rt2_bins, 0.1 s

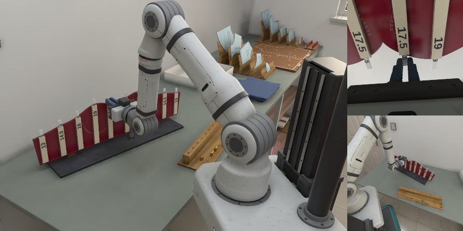R 369 -528 205, 45 -89 1, 89 45 0, 10. Base. Camera 461 682 768, -25 -85 -46, -97 26 4

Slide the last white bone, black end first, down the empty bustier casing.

0 128 128 128 128 129 128 254 128 128 128
